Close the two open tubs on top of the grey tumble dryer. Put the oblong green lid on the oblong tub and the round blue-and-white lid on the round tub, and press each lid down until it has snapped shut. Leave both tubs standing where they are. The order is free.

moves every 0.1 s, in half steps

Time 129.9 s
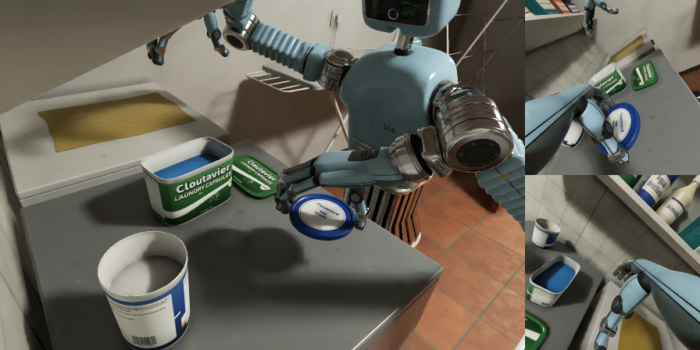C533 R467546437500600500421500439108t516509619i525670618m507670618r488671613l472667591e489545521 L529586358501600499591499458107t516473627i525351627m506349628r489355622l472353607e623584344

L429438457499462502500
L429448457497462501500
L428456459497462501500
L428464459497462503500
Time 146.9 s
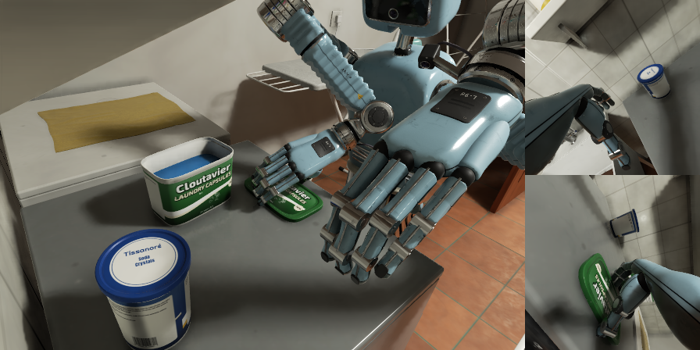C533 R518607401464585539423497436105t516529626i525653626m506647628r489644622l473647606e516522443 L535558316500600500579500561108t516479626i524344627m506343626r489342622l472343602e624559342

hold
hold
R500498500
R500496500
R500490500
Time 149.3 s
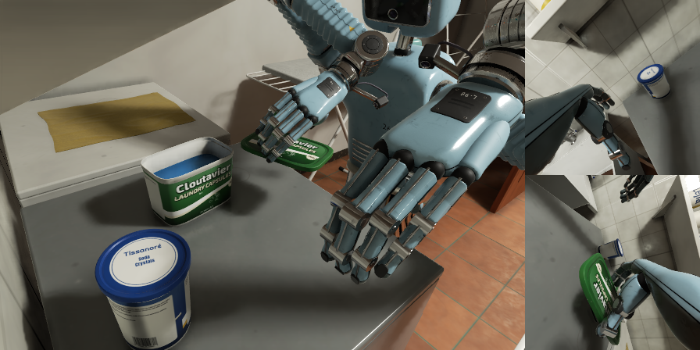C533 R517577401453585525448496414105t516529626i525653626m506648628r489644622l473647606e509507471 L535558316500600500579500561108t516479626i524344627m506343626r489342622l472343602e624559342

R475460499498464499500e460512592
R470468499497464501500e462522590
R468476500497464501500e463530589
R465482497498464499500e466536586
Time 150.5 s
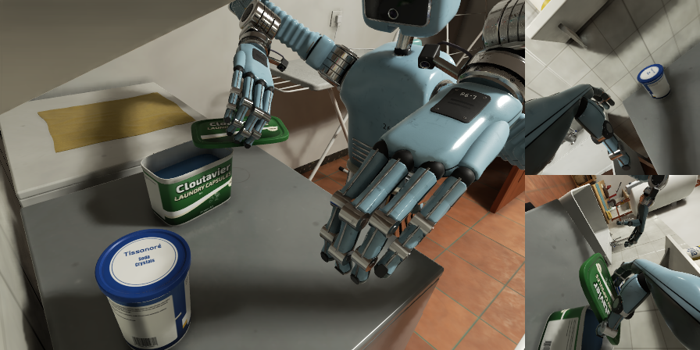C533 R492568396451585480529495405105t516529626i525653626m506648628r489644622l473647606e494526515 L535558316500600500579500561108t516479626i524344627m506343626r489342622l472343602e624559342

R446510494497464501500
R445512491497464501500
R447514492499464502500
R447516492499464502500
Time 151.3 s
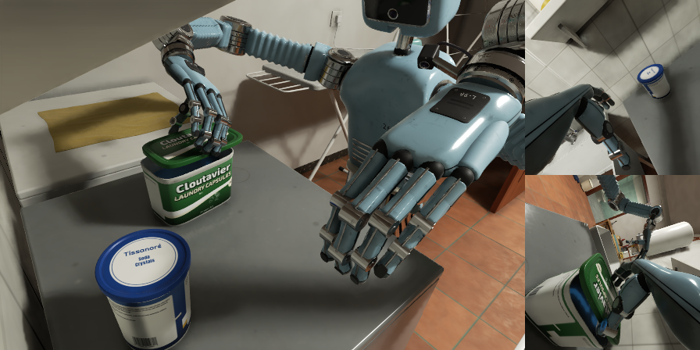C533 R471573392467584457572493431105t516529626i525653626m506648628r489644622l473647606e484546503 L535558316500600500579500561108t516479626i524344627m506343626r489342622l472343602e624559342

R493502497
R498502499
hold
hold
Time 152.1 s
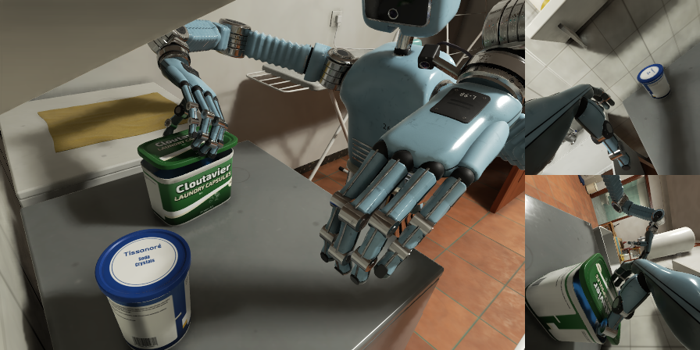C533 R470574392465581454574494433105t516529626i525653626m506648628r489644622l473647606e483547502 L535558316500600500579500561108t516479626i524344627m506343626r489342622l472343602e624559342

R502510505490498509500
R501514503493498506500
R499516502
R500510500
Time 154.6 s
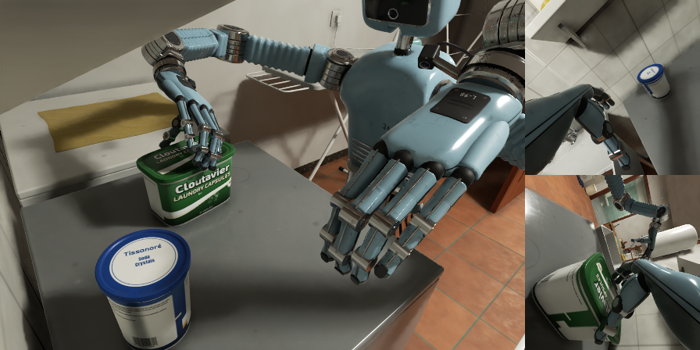C533 R468580391468584456574493433108t516521626i525661624m506659625r489659621l473655604e483551500 L535558316500600500579500561108t516479626i524344627m506343626r489342622l472343602e624559342

Rt500497499i500498501m500501499l500505496
Ri500498501m500499500
Rt500497499
hold
R502496501
R502488501
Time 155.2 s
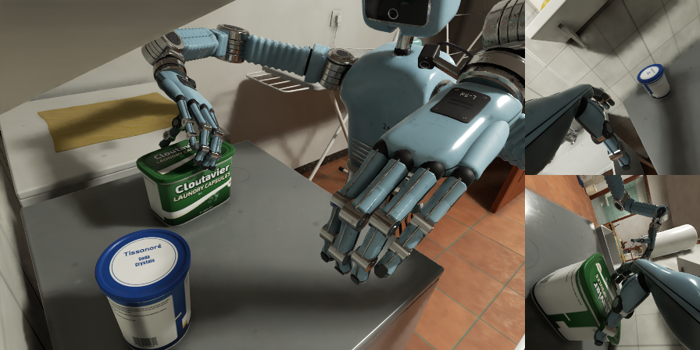C533 R468580390468584456574493433108t516520626i525659625m506659625r489659621l472659600e483551500 L535558316500600500579500561108t516479626i524344627m506343626r489342622l472343602e624559342

R499476502
R501474503502500501500t500509501i500488502m500488502r500488502l500492506
R502482505506500502500t500511503l500490506
R502492507507498503500t500510502i500488502m500490502r500488501l500493504
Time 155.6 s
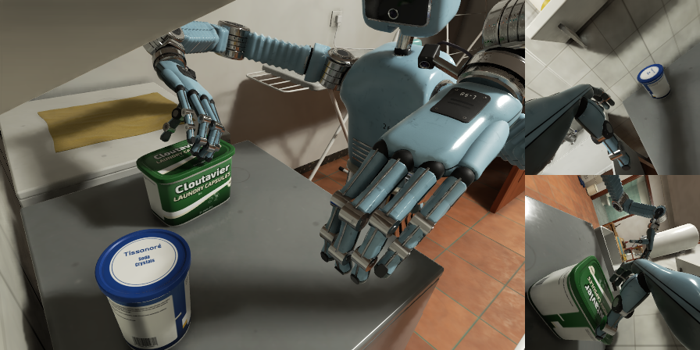C533 R469575391467585458574496433103t516529628i525648627m506648627r489649622l473650606e483548499 L535558316500600500579500561108t516479626i524344627m506343626r489342622l472343602e624559342

Rt500508499i500488500m500488500r500488500l500489500
R502498501t500506498i500495500m500490500r500495500l500495500
Ri500495500m500495500r500495500l500496499
R502500501t500505500i500497500m500498500r500497500l500498500
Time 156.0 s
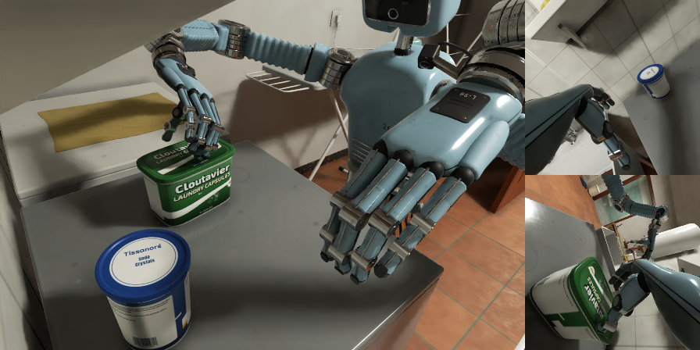C533 R469575392467585459575497433089t516534629i525640627m506639627r489640622l473643606e483548499 L535558316500600500579500561108t516479626i524344627m506343626r489342622l472343602e624559342

R500502500t500504501
R500502500t500504502i500494501m500496500
R502504501t500500499i500499500m500499500
R502506501t500498497
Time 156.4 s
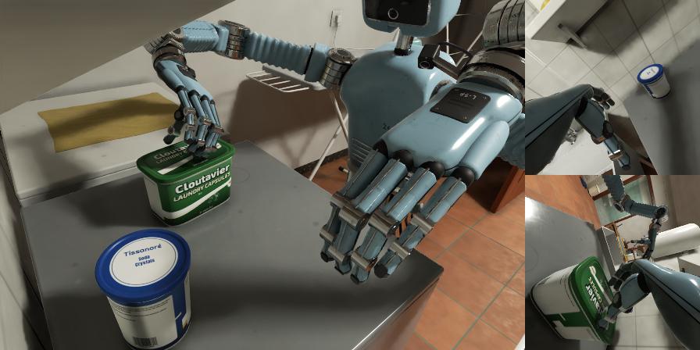C533 R469576392467585459575497433082t516538629i525635627m506636627r489638622l473641607e483548499 L535558316500600500579500561108t516479626i524344627m506343626r489342622l472343602e624559342

R499506502
R500510500i500501500
R502520501t500502500i500499500
R500530500t500503500i501501500
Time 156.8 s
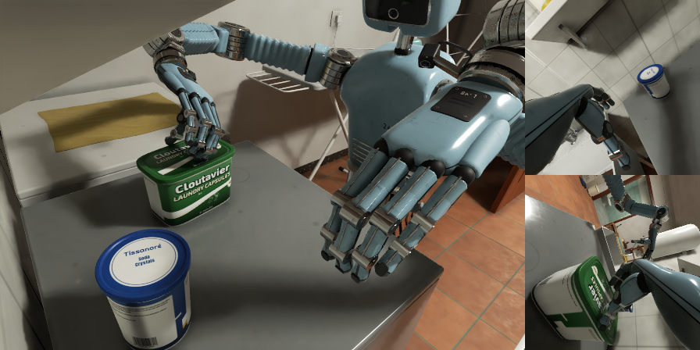C533 R469577392467584458574496433081t516539627i523636626m506637627r489638622l473640607e483549499 L535558316500600500579500561108t516479626i524344627m506343626r489342622l472343602e624559342

R500536500502500501500i502501501
R498538499
R498540499i503501502
R499542497
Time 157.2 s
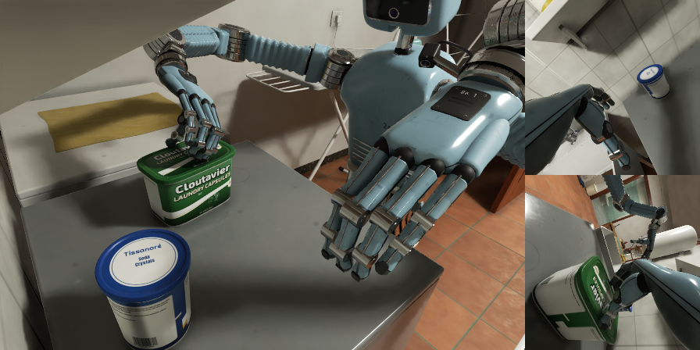C533 R469578392467584456574494433079t515541627i522637626m506637627r489638622l473640607e483551501 L535558316500600500579500561108t516479626i524344627m506343626r489342622l472343602e624559342

Rt502500500i504500503
hold
Rt503500500i505500503
Ri505500503
R498536495i506500503
R500522496t503499500
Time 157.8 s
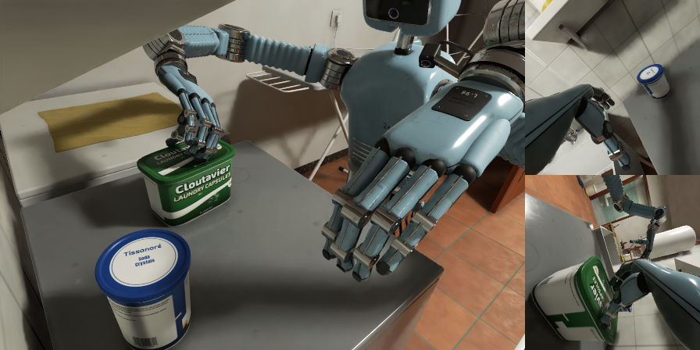C533 R469577392468584456574493433079t516541627i523637627m506637627r489638622l473640607e483551501 L535558316500600500579500561108t516479626i524344627m506343626r489342622l472343602e624559342

R500508496t503499500i506500502
R499494497i506500502e505478493
R500478500e505478493
R502464501t499500500e505478493
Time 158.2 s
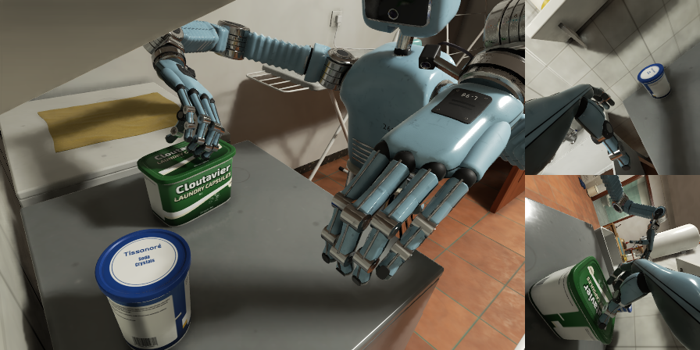C533 R469574391467585458575496434080t518541627i529637630m506637627r489638622l473640607e483548499 L535558316500600500579500561108t516479626i524344627m506343626r489342622l472343602e624559342

R502452505t498492499i498509498m500509500r500509500l500509500
R507452514t498484500i496520497m500517499r500515500l498520492
R519456527t499482499i496518497m500517499r500513499l499515494 L500500500
R535466546m500512499r500510499l500505497
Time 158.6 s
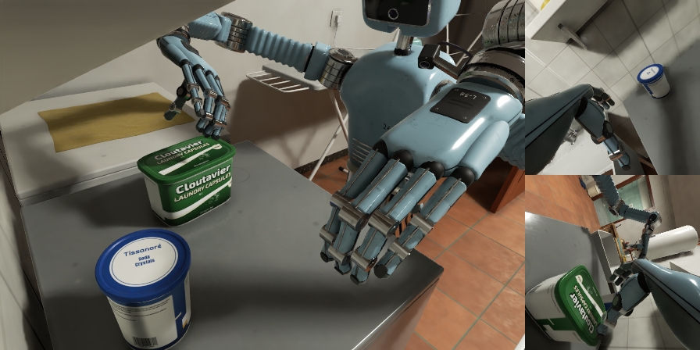C533 R472564396466585459574497433108t516525627i526656627m506654626r489652622l471659600e484544501 L535558316500600500579500561108t516479626i524344627m506343626r489342622l472343602e624559342

R549476562t500491498m500505500r500507499e516484573
R556484571e521486582
R556490570t500498499e526486577
R552494559
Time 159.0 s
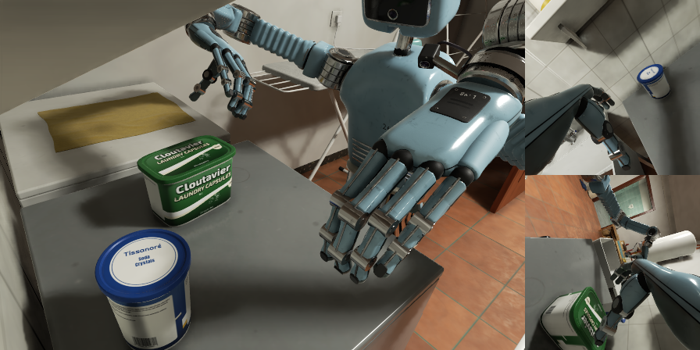C533 R483561410466584459574497433108t516520626i525657626m506657626r489658621l472657602e489540518 L535558316500600500579500561108t516479626i524344627m506343626r489342622l472343602e623559342

R543498549
R529500535t500501500 L500500500
R517500522
hold
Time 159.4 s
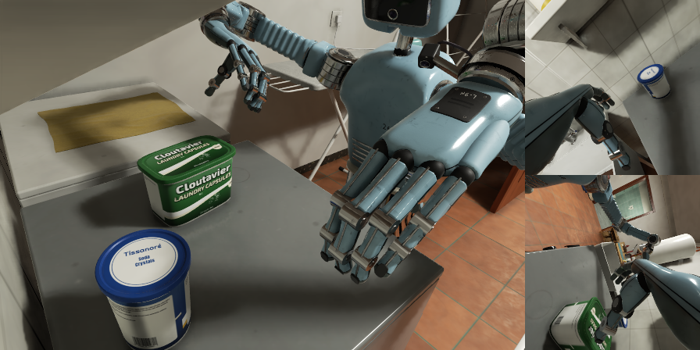C533 R489561417466585459574497433108t516523627i525657626m506657626r489658621l472657602e493540527 L535558316500600500579500561108t516479626i524344627m506343626r489342622l472343602e623559342

hold
hold
hold
hold
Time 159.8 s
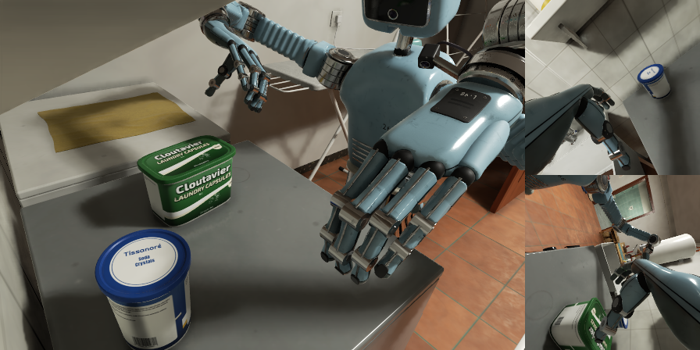C533 R489561417467585459575497433108t516523627i525657626m506657626r489658621l472657602e493540527 L535558316500600500579500561108t516479626i524344627m506343626r489342622l472343602e623559342

hold
hold
hold
hold
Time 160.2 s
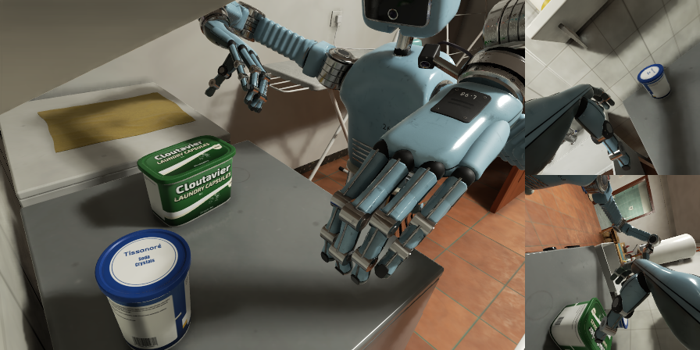C533 R489561417467585459575497433108t516523627i525657626m506657626r489658621l472657602e493540527 L535558316500600500579500561108t516479626i524344627m506343626r489342622l472343602e624559342

hold
hold
hold
hold
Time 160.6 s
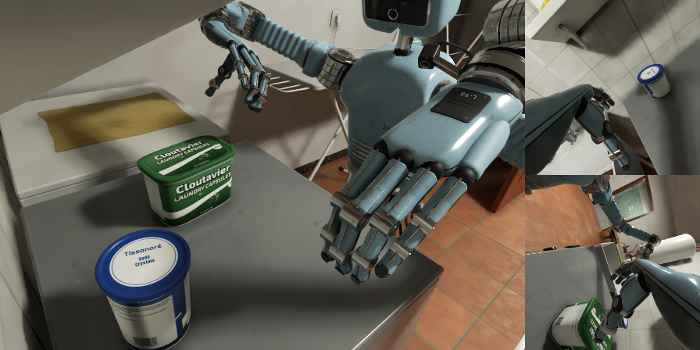C533 R489561417467585459575497433108t516523627i525657626m506657626r489658621l472657602e493540527 L535558316500600500579500561108t516479626i524344627m506343626r489342622l472343602e624559342

done
